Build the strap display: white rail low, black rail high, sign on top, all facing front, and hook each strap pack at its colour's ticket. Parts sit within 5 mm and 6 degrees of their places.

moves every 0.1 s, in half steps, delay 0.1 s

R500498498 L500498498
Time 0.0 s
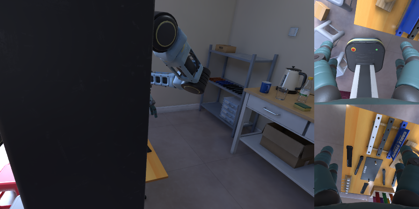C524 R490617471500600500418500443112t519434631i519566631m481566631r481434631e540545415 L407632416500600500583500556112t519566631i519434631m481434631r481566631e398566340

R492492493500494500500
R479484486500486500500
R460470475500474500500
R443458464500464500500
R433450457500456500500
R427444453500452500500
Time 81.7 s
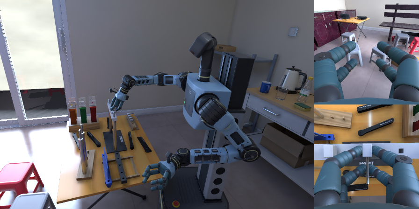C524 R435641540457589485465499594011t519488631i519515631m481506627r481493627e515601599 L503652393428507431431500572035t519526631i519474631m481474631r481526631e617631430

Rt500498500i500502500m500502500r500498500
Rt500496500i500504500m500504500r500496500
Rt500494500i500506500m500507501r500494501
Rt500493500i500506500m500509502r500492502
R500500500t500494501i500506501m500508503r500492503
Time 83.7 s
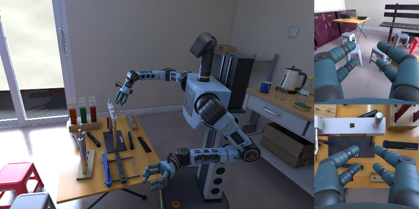C524 R440644570457588482464501593024t519480631i519520631m481520631r481480631e534592611 L503652393428507431431500572035t519526631i519474631m481474631r481526631e617631430

R549612598500500500500
R551614598
R551612596
R553614594
R555614594502502502500
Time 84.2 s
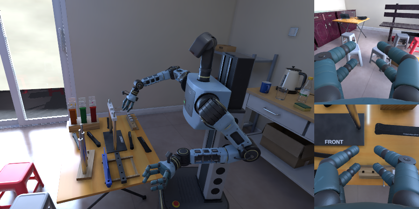C524 R448663586457588481463502593024t519480631i519520631m481520631r481480631e541589613 L503652393428507431431500572035t519526631i519474631m481474631r481526631e617631430

R555614592
R552606586504502502500
R547592576504502502500
R536568557
R524542534
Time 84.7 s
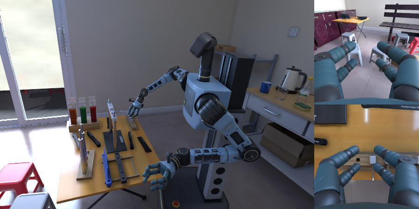C524 R458686604456588482464501593024t519480631i519520631m481520631r481480631e543591613 L503652393428507431431500572035t519526631i519474631m481474631r481526631e617631430

R511518517
R506506506502502500500
hold
hold
R500498498
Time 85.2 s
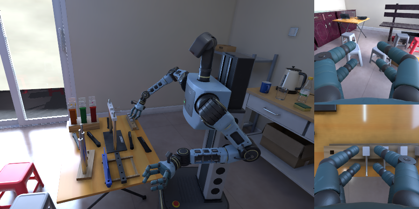C524 R460690608456588483464500593024t519480631i519520631m481520631r481480631e543592613 L503652393428507431431500572035t519526631i519474631m481474631r481526631e617631430

hold
hold
hold
R500510496
R502524494
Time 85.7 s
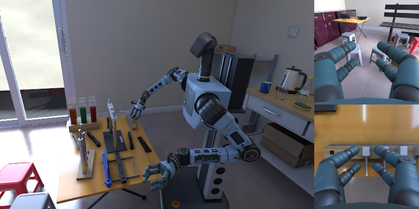C524 R460690608456588484465500594024t519480631i519520631m481520631r481480631e543592613 L503652393428507431431500572035t519526631i519474631m481474631r481526631e617631430

R502536494
R502540494
R502542496
R502540498500500500500
R502530500
